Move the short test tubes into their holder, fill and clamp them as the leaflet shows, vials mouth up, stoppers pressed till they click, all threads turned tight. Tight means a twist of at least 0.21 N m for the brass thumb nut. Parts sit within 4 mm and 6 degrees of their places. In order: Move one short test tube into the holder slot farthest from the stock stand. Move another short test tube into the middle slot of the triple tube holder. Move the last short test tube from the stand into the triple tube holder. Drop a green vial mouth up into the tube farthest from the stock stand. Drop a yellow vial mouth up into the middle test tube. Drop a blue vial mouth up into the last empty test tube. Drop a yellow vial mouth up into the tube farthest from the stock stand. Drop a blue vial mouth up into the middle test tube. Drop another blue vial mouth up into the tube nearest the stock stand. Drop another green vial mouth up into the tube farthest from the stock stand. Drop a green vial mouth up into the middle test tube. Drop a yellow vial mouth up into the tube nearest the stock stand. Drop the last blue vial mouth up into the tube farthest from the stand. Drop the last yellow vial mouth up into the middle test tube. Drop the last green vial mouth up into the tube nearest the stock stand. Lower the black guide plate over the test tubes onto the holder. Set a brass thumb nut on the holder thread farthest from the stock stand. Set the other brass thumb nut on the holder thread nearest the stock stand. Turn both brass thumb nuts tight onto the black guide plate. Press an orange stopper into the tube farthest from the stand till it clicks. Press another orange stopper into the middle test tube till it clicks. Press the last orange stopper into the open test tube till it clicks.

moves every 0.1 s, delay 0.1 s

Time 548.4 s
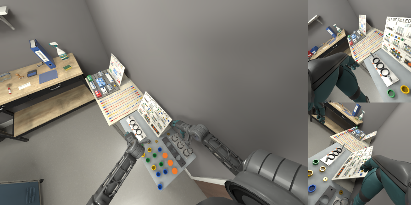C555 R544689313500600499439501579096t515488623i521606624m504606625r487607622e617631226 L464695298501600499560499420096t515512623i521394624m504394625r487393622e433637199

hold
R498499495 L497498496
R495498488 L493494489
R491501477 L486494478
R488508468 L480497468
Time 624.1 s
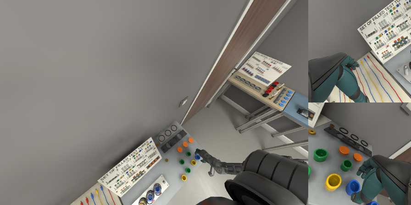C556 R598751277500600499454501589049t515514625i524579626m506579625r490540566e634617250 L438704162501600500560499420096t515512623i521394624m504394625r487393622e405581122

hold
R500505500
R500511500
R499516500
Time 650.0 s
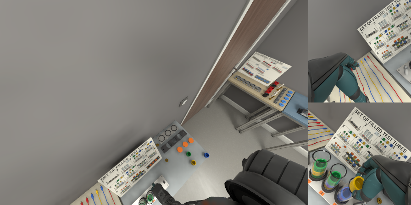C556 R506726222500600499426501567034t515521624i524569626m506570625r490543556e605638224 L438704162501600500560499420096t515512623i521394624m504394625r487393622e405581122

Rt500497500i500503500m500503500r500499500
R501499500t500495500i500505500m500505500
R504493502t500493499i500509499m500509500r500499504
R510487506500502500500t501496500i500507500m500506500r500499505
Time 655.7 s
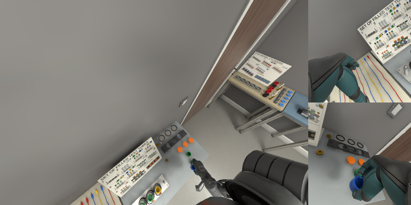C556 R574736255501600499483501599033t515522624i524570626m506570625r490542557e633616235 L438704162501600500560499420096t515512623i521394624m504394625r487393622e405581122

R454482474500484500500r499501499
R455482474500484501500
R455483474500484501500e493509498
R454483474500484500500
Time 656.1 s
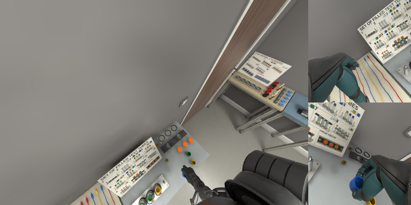C556 R555728244501600500460501592033t515522624i524570626m506570625r489543556e631618231 L438704162501600500560499420096t515512623i521394624m504394625r487393622e405581122

R454482475499484500500
R455482474499483501500
R454482474500483501500
R454483474500484500500
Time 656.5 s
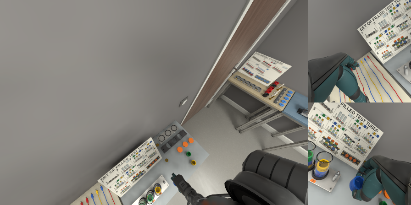C556 R535721233501600500439501579033t515522624i524570626m506570625r489543556e627623229 L438704162501600500560499420096t515512623i521394624m504394625r487393622e405581122

R453484473499485500500e480517494
R453488474499485500500e476520495
R453492473500485501500e472521494
R452497473500486501500
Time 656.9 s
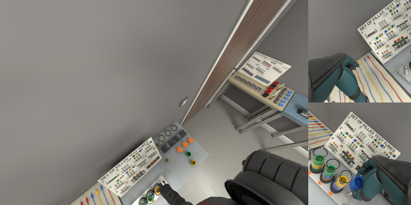C556 R515715221501600500423501563033t515522624i524570626m506570625r489543556e618630226 L438704162501600500560499420096t515512623i521394624m504394625r487393622e405581122

R452501473499487500500
R452507473499488500500
R454511473500489500500
R459512476500491501500
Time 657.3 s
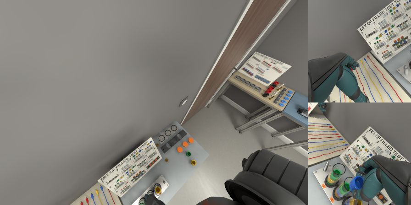C556 R495716210501600500412501548033t515522624i524570626m506570625r489543556e602639222 L438704162501600500560499420096t515512623i521394624m504394625r487393622e405581122

R464512480499493501500
R474510485499495500500
R482506490500497500500
R491503495500498500500
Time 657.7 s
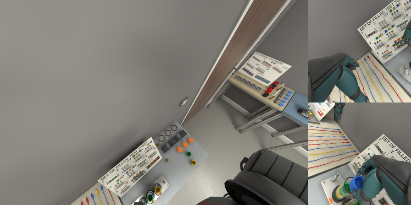C556 R481721202501600500408501539033t515522624i524570626m506570625r489543556e587644218 L438704162501600500560499420096t515512623i521394624m504394625r487393622e405581122

hold
hold
hold
hold
hold
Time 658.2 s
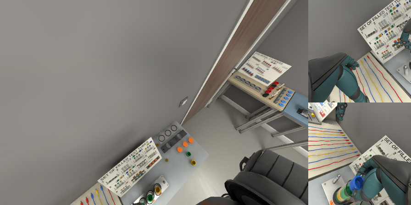C556 R479721201501600500407501538033t515522624i524570626m506570625r489543556e584644218 L438704162501600500560499420096t515512623i521394624m504394625r487393622e405581122

R501505500
R501510500500500501500
R501511501e497502505
R500509501t501510498i499494499m500496499e496502505
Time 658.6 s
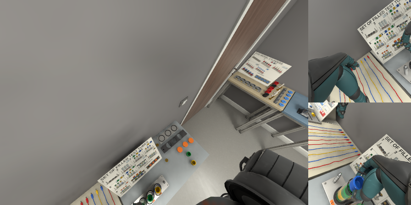C556 R480724201500600500407500538033t515522624i524570626m506570625r489543556e584644218 L438704162501600500560499420096t515512623i521394624m504394625r487393622e405581122

R500507500t500503500i500498500m500499500
R500504499t500499500i500501500m500501500
R500502500t500497500i500503500m500503500
R500500501t500495500i500505500m500505500
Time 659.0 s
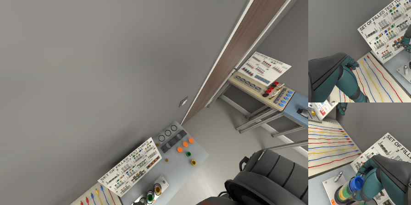C556 R480727201500600500407500538036t515520624i524571626m506571625r489543556e583645220 L438704162501600500560499420096t515512623i521394624m504394625r487393622e405581122

R503492502t500493500i500508500m500508500r500498504
R508485504t500496500i500505500r501497506
R521487512500501500500m500503500r501498507
R533492520r500500506
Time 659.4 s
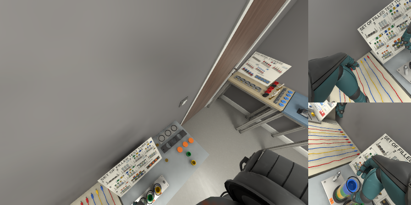C556 R482723202500600500408500538049t515515624i524579626m506579625r490540560e586645220 L438704162501600500560499420096t515512623i521394624m504394625r487393622e405581122

R543497526500502499500
R546499528e542489522
R546500528500502500500r500500501e541486525
R547500529500502500500e539483524
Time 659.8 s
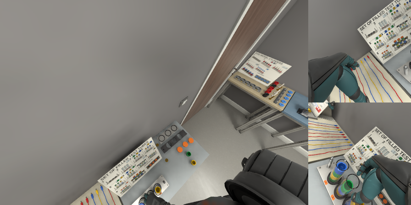C556 R500721213500600499408500540049t515515624i524579626m506579625r490541565e602641227 L438704162501600500560499420096t515512623i521394624m504394625r487393622e405581122

R547501528500503500500e537480522
R547503528500503500500
R546507528500503500500
R545511528
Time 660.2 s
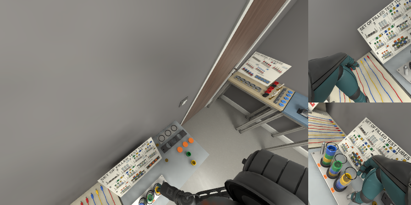C556 R520722226500600499410501544049t515515624i524579626m506579625r490540566e618632237 L438704162501600500560499420096t515512623i521394624m504394625r487393622e405581122

R544516527501502500500
R544519527501503500500e517483516
R544521526500503500500
R543521527500503499500
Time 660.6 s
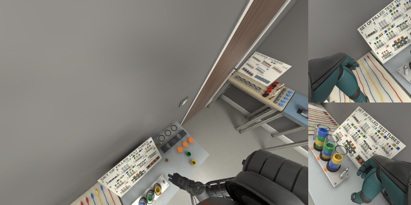C556 R539729237500600499412500547049t515515624i524579626m506579625r490540566e628624244 L438704162501600500560499420096t515512623i521394624m504394625r487393622e405581122

R543521526
R543520525500502500500
R544520526500503500500e507491506
R544521526e504494510
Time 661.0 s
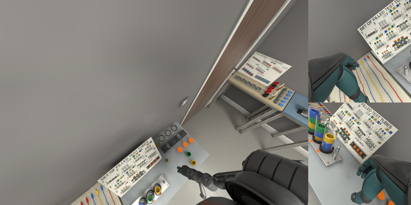C556 R558738248500600499414501550049t515515624i524579626m506579625r490540566e633618248 L438704162501600500560499420096t515512623i521394624m504394625r487393622e405581122

R543521527500502500500e502497515
R542520526500502500500
R538518523500502500500
R533516521
